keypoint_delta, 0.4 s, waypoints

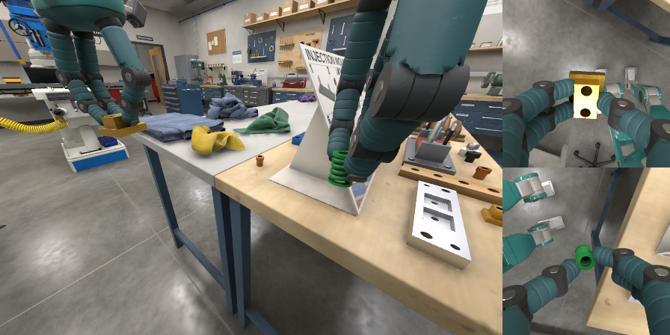R 76 44 110, -1 100 0, 37 0 93, 18, tips 0 -14 145, 12 13 147, -12 31 147. L -174 39 229, 0 100 0, 95 0 -30, 16, tips 0 17 145, 12 -17 146, -12 -17 146. Base. Head 8 28. Camera 1067, 0 47 88, 100 0 0

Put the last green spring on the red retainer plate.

R500501499505500513495500488t500505498i500494498m500500500 L500499500487499504514500496t500482492i500514495m500515494 B480447545 E502503
